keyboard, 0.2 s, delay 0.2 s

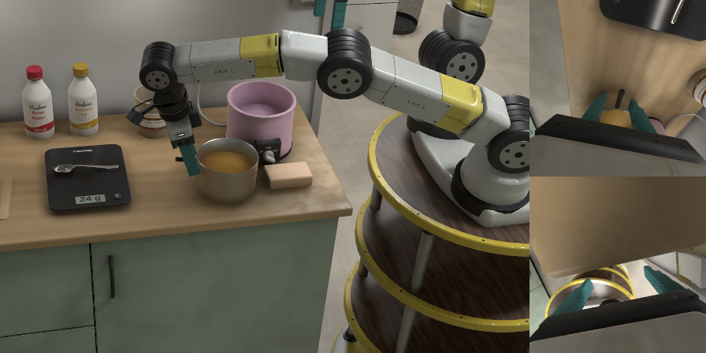R 204 891 1791, 0 100 0, -24 0 97, 110. L -77 1098 1524, 24 95 18, -20 -13 97, 49. Camera 1173, 4 60 80, 100 -7 0

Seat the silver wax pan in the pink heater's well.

L> x37
